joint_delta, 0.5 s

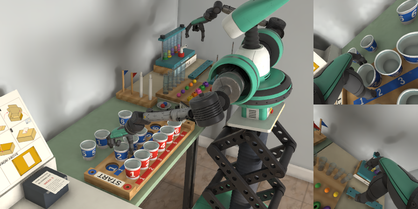R joints 52 93 -28 110 84 -66 20, 491 -422 309, 6 0 -100, 100 0 6, 82, tips 15 -1 124, 24 95 125, 6 95 126, -10 41 66, -22 39 60. L joints 56 101 -76 117 59 -28 37, 425 440 71, 2 1 -100, -100 -1 -2, 82, tips 15 2 124, 24 -95 125, 6 -95 125, -10 -40 66, -21 -39 59. Torso joints 237. Base. Camera -322 1481 998, 42 -76 -49, -87 -50 2

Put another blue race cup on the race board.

R500496501499497497500501t500500500i500500501m500500500r500500500l500500500 L517482564495571427451501t500500501i500500501m500500500r500500500l500500500 B500500500
